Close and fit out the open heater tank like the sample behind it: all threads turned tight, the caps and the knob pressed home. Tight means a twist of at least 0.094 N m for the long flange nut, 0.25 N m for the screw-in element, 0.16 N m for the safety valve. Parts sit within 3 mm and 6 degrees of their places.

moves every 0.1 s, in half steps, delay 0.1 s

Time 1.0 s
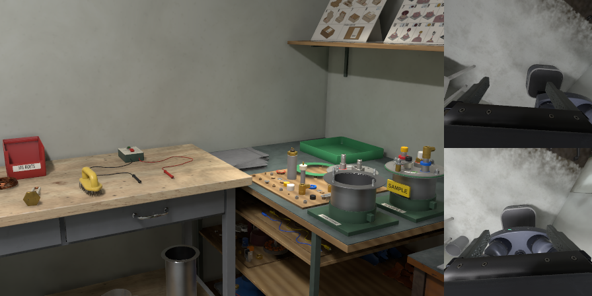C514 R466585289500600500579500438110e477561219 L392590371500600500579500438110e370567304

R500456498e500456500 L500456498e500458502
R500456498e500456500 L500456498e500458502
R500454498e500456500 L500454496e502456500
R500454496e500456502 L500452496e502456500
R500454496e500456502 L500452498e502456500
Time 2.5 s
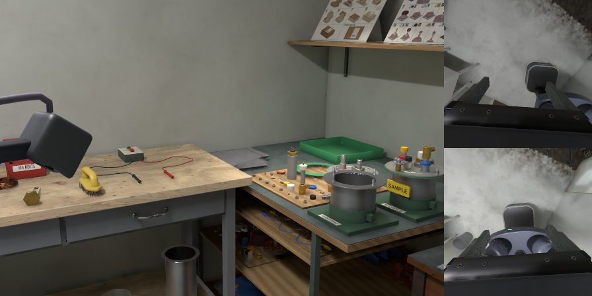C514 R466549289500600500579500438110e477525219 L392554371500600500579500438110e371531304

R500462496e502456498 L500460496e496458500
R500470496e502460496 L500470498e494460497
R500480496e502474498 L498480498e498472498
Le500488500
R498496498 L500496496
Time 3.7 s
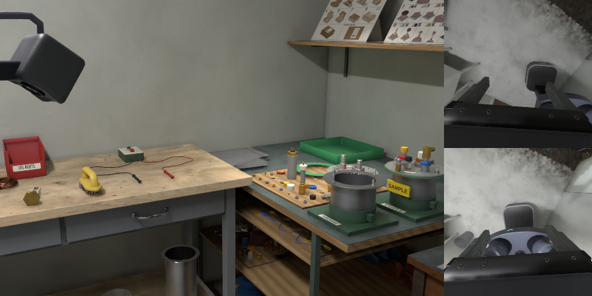C514 R466542289500600500579500438110e477514218 L392547371500600500579500438110e369520304

B511510496
B514513495
B517516494
B519519493
B523522493
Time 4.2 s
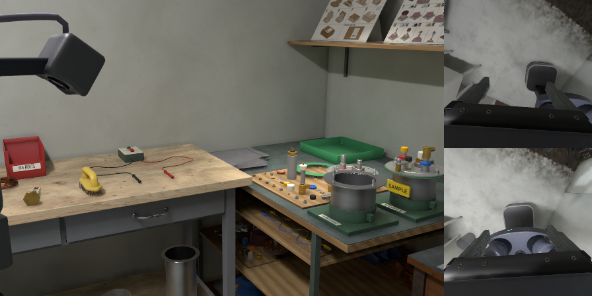C514 R466542297500600500578500437110e477514226 L394547380500600500578500437110e370521313

B526524492
B529527490
B531530489
B534532488
B537534488
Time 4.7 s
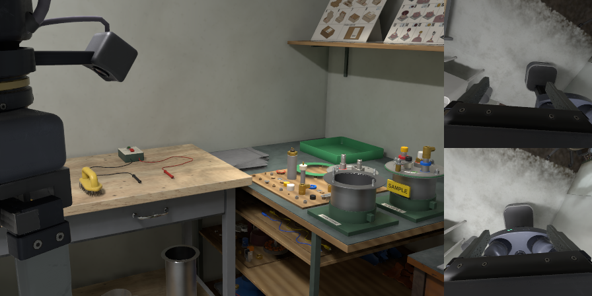C514 R467542314500600500576500434110e475514243 L397547400500600500576500435110e372521333

B539536487
B541539486
B544541485
B547543484
B547544484
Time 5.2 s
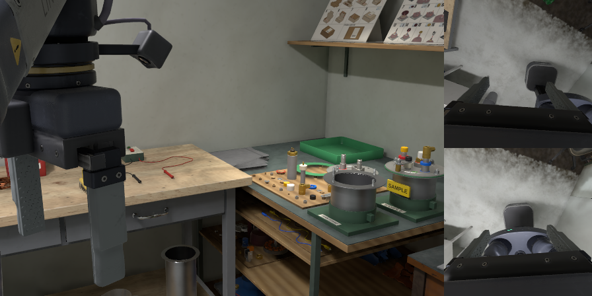C514 R470542339500600500572500431110e474514268 L404546428500600500572500431110e375520364

B550547483
B551548483
B553549482
B553549482
B556551481
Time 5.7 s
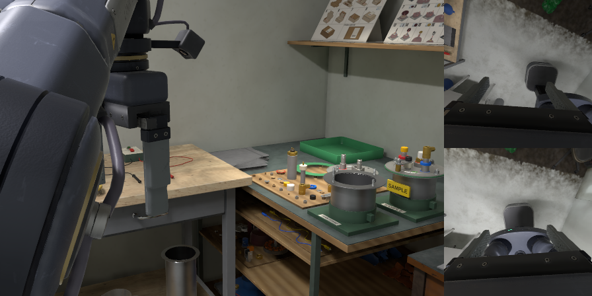C514 R474542371500600500568500427110e475514299 L415547464500600500568500427110e382521400

B556552481
B556553481
B556552481
B558553481
B557553481
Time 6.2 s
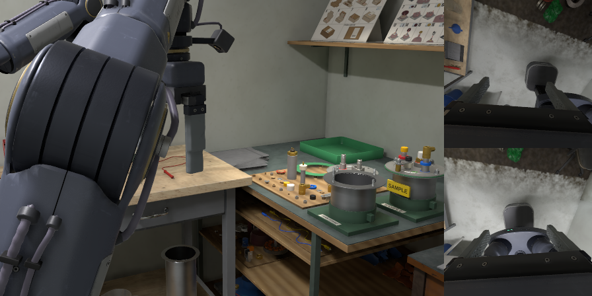C514 R482542406500600500562500422110e478514334 L429547503500600500563500422110e392520442

B556552481
B558553480
B557553480
B556553481
B554551482
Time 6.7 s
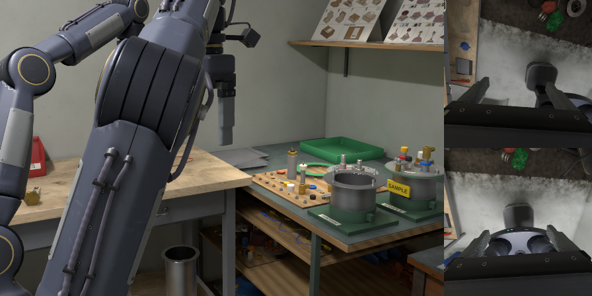C514 R493542441500600500557500418110e483514370 L447547541500600500557500418110e405520484

B554550482
B554550481
B553548482
B550546483
B548545484
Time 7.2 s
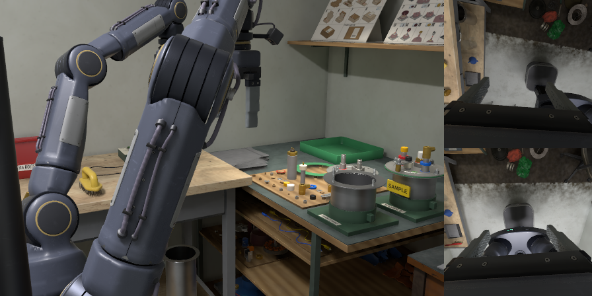C514 R505542474500600500551500414110e491514403 L466547577500600500551500414110e421520522

B546544484
B546542485
B543540486
B540537487
B539536486
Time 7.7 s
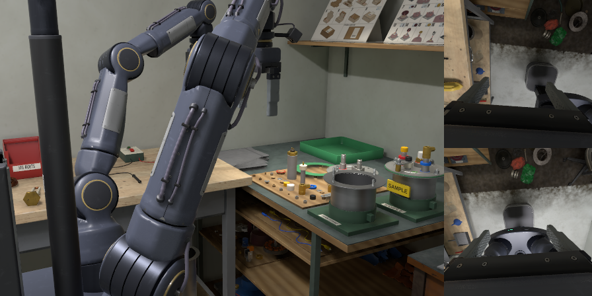C514 R518542501500600500546500411110e499514431 L484547606500600500546500411110e436520553

B536533488
B533531489
B530529490
B527526490
B524523491
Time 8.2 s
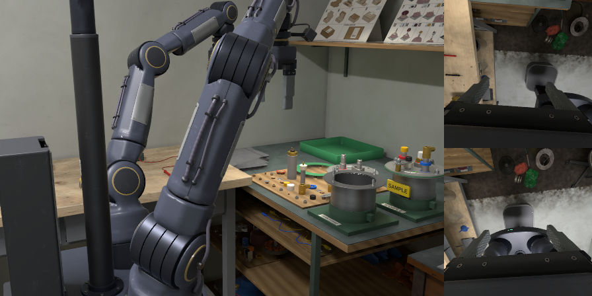C514 R528542521500600500542500409110e506514452 L499547627500600500542500409110e448520577

B521520493
B519518494
B515514495
B512512496
B509509497
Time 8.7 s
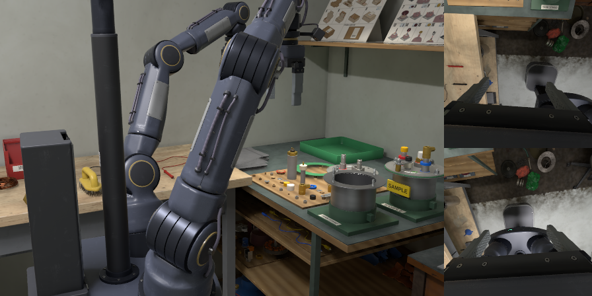C514 R534542532500600500540500408110e511514464 L509547640500600500540500408110e456520590

B506506498
hold
hold
hold
B501501500
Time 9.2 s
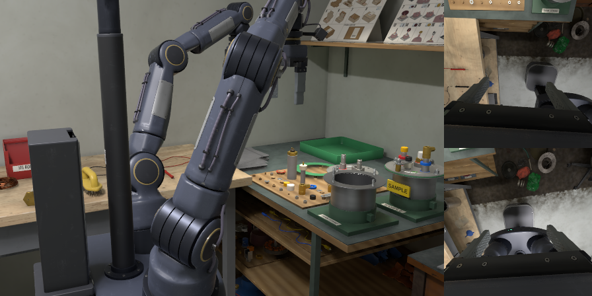C514 R536542535500600500539500408110e512514467 L511547643500600500539500408110e458520594

B505505498
B512511496
B519517494
B526524491
B531529489
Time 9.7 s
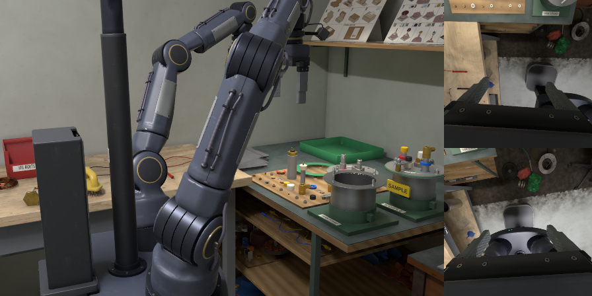C514 R539542539500600500538500408110e514514472 L515546647500600500538500408110e462521600

B536533488
B542538486
B547542484
B549545483
B550546483
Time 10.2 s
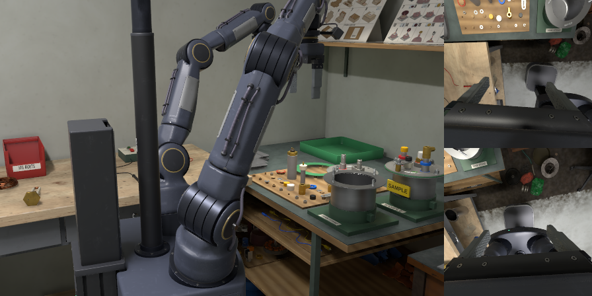C514 R552542559500600500534500406110e524514494 L533546668500600500534500406110e479521624

B553548482
B553547482
B553547482
B552546483
B549544484
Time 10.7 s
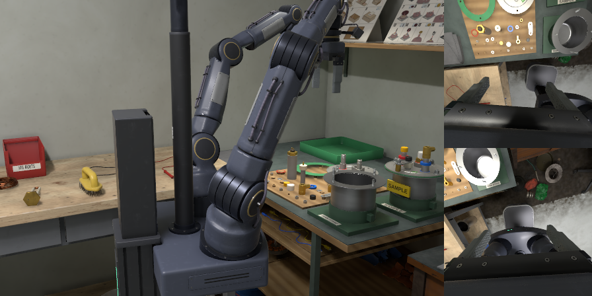C514 R569542584500600500528500404110e539514522 L557547693500600500528500404110e502520654

B543540485
B540537486
B534531488
B529526490
B522520493
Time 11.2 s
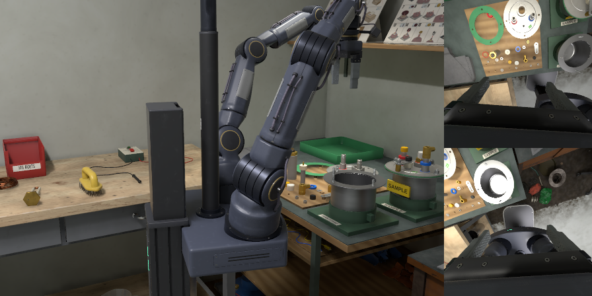C514 R589542607500600500522500403110e553514544 L583547718500600500522500403110e523520679

B516515495
B509508497
hold
hold
hold
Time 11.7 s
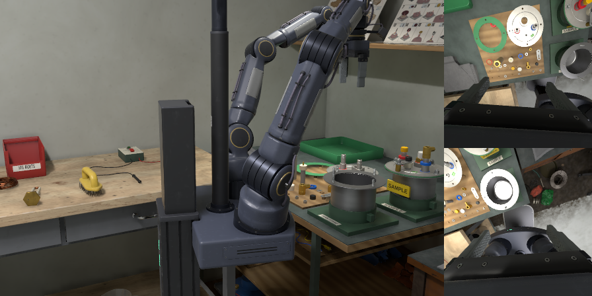C514 R595542614500600500521500402110e558514551 L591547724500600500521500402110e530520686

hold
hold
R501498494 L499512506500504500460
R501498486 L501528514500508500460
R506498478 L504562524500512500460
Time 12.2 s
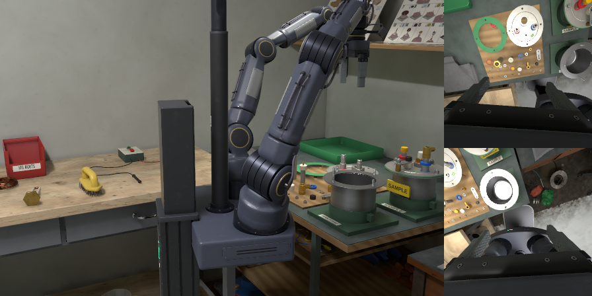C514 R595542613500600500521500402110e558514552 L591548725500600500520500402110e530521687

R513500471 L505592531500516500500
R517500463 L507612535500518500460
R518500457 L507616535502520498466
R520498452 L507620535502520498500
R521498448 L505620535500518498500
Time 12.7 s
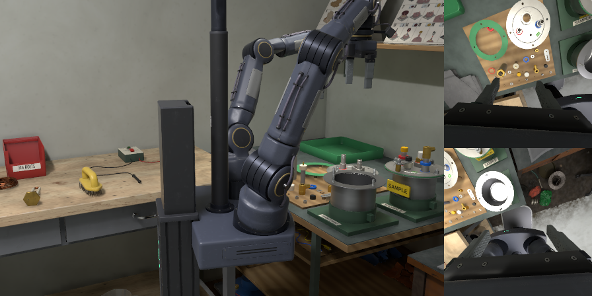C514 R599542606500600500521500402110e557514547 L593572733499600500505500400070e528522690

R523498446 L505620533500516500500
R525500446 L507618533500516500500
R525500448 L507620533502518500500
R523498448 L505620533502518498500
R520498452 L505616531500516498500
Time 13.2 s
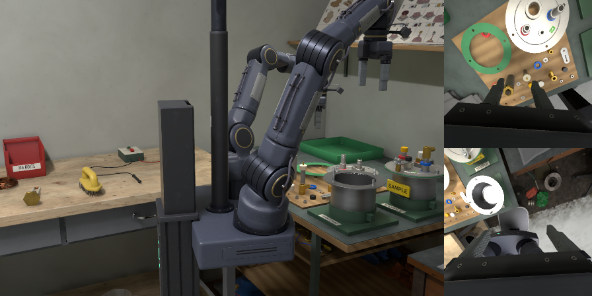C514 R606542593500600500521500402110e556514541 L595604743499600500489500401052e534528697

R518498455 L505618531500516500500
R515500463 L506620529500514500500
R513500467 L506618527502514498500
R508500477 L504610522502512498500
R505498484 L502596518502510500500
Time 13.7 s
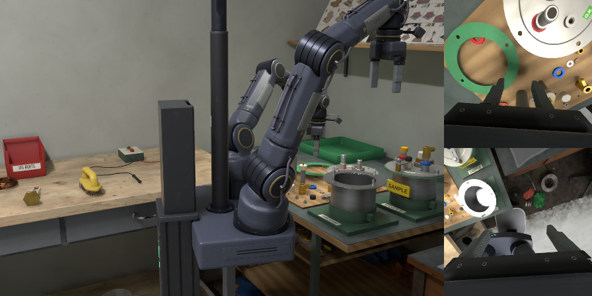C514 R610542583500600500521500402110e555514537 L597633750499600499477499403052e543542707

R501498490 L501572512500506500500
L499546506
L498518500
L498504498
R498500498
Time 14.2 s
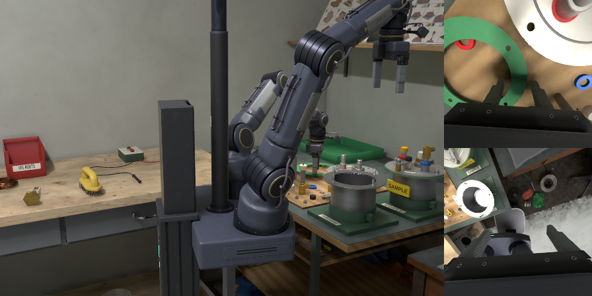C514 R612542580500600500521500402110e554514537 L598654754500600500470499404052e547552712

hold
hold
hold
R496498496 L498496496
L496494496
R496498496
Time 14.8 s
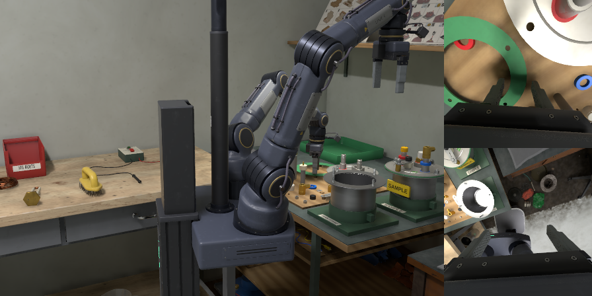C514 R611542580500600500521500402110e554514537 L598653754500600500471500404052e547552712

L498496498
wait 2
L500508498
L500518496
L500518498
L500512500
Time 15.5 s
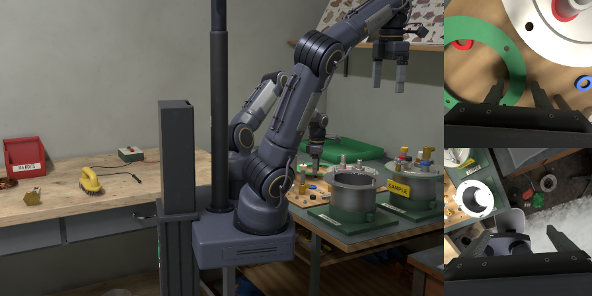C514 R611541580500600500521500402110e554514536 L598655753500600500470499404052e547553712

L498506500
hold
hold
hold
L498496498500502498460
L498498498500502498460
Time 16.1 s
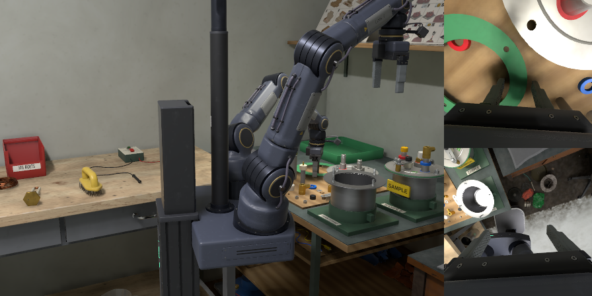C514 R611541580500600500521500402110e554514536 L598657754500600500471500404052e548554713

L498498498502500500460
hold
L500496498500500500460
L498498498500500500467
L498498498
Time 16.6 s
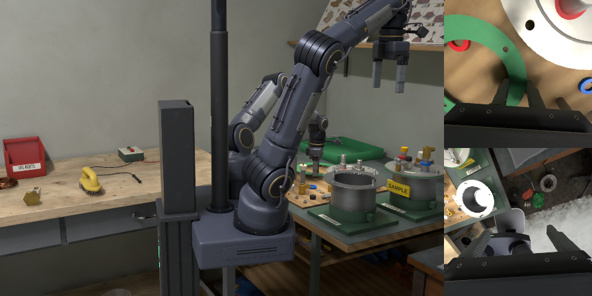C514 R611541580500600500521500402110e554514536 L598657753500600500470500405033e548553713

hold
hold
hold
L498476498
L500450496
L503416488
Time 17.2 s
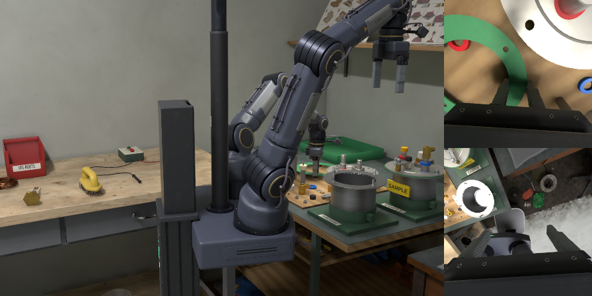C514 R611542580500600500521500402110e554514536 L598656753500600500470500405032e547553712

L504392474
L508380456
L513380439
L517394423
L520402411
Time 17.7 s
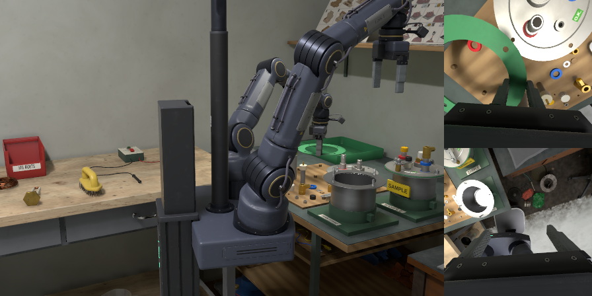C514 R611541580500600500521500402110e554514536 L600630745500600500470500405032e542538704

L518416401
L519422391
L516432385
L514442381500502500500
L513450375
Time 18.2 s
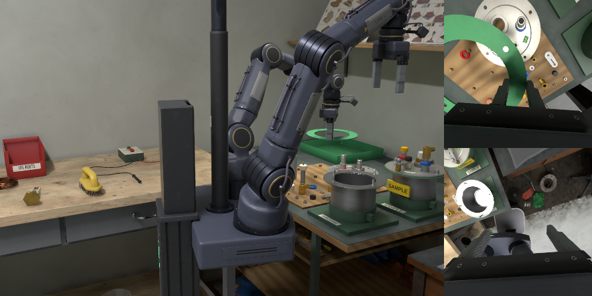C514 R611541580500600500521500402110e554514537 L605608719500600501470501405032e536525691

L511456372
L507464374
L505468370
L501474368
L499480367498502500500
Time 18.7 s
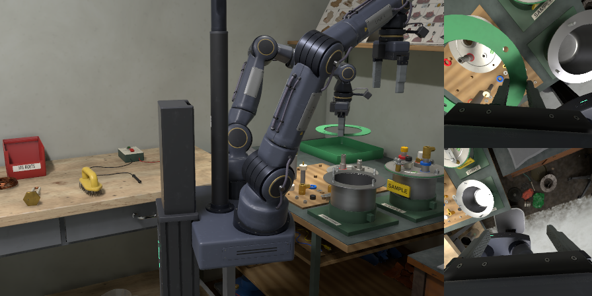C514 R611542580500600500521500402110e554514537 L608597686500600501470501405032e532519682

L495488367
L493494367
L489500367
L485508366
L481518370
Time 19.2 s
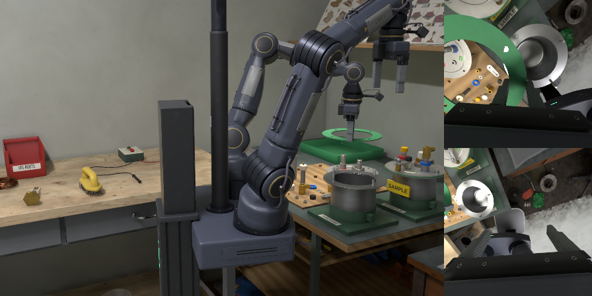C514 R611542580500600500521500402110e554514537 L607595651500600500469500405032e535517674

L479528374500502500500
L481544394
L483556414
L488554449
L494540477
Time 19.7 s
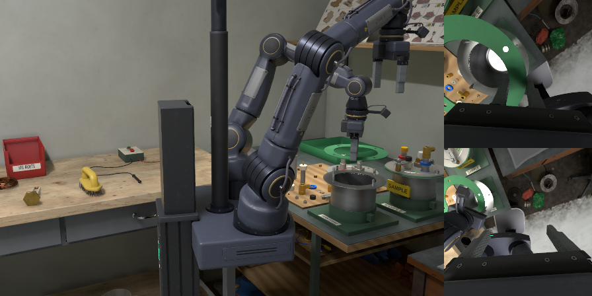C514 R611542580500600500521500402110e554514537 L603604621499600500468500405032e543518663

L496520496
L498506500
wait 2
L498498502
hold
L496498504
